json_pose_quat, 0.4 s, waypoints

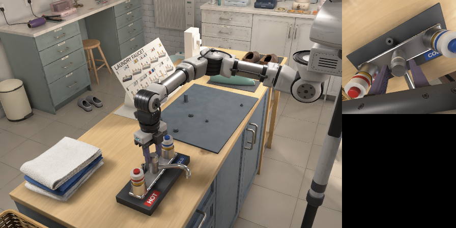R 637 433 122, 0 -1 -100, -21 -98 1, 43. Base. Camera 106 1108 838, 46 -70 -54, -85 -52 -5
{"arm": {"position": [0.637, 0.433, 0.122], "rotation": [0.003, 0.995, -0.104, -0.001], "gripper": 0.043}, "base": [0.000, 0.000, 0.000]}

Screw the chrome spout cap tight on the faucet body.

{"arm": {"rotation": [0.004, 0.950, 0.313, 0.000]}}
